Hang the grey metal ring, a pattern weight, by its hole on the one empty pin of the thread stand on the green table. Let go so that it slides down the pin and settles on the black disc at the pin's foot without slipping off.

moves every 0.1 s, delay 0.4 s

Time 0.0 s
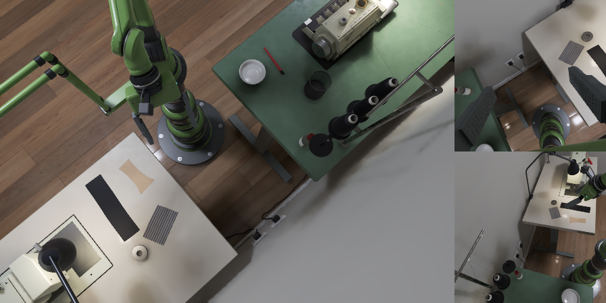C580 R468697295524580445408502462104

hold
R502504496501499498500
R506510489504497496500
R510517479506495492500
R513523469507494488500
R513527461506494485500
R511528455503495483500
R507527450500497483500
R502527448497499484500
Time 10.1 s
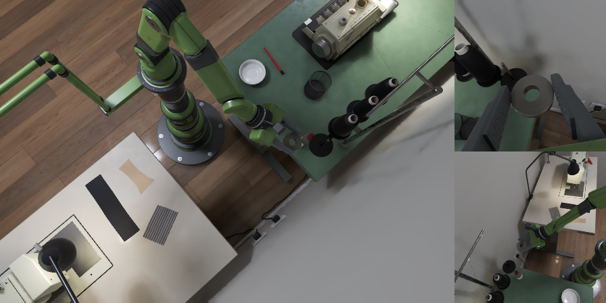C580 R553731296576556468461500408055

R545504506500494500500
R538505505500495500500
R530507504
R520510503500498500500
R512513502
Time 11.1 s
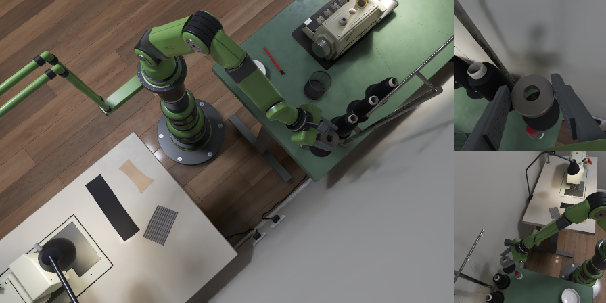C580 R583737300579557478473500404055

R499525500
R498525500
R499519500
R499510500
hold
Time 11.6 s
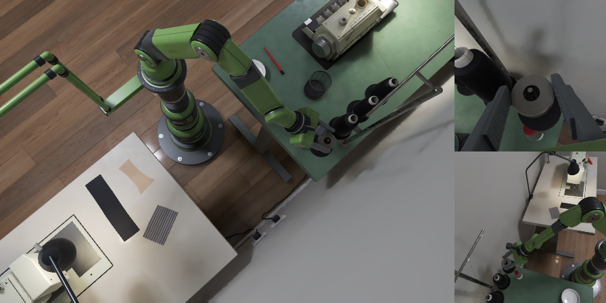C580 R583746300580556478473500404055

hold
hold
R500500500500500500515
hold
hold
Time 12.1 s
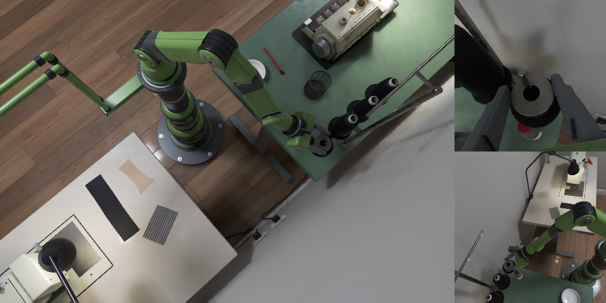C580 R582754300580556478473500404055

hold
hold
hold
R496499502
R488496504
R478490506500500500504
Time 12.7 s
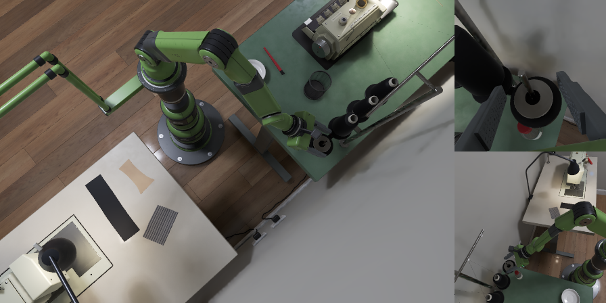C580 R583754300580556478473500404070

R469484509
R463477510500500500523
R460471511
R463468511500500500524
R467469510
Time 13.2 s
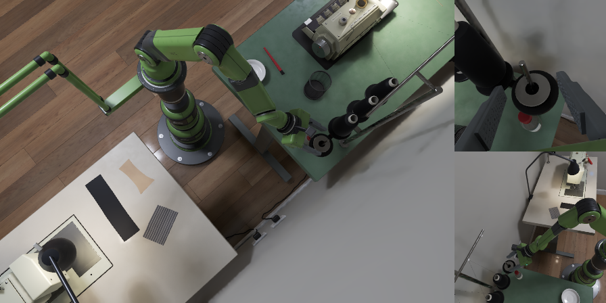C580 R577751302580556478473500404070

R474474508
R479479505
R487486503
hold
R499498501
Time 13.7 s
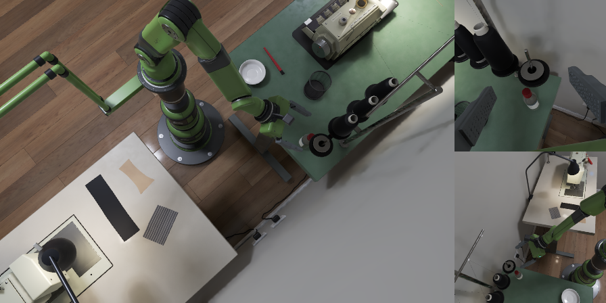C580 R559737307580556478473500404104

hold
hold
hold
hold
hold
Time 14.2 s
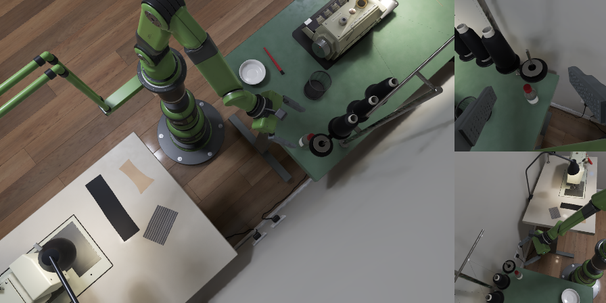C580 R555732308580556478473500404104

hold
hold
hold
hold
hold
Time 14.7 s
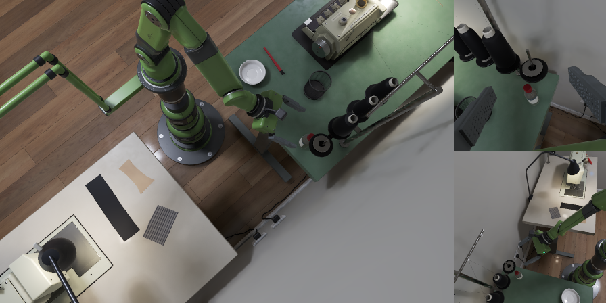C580 R555732308580556478473500404104

done
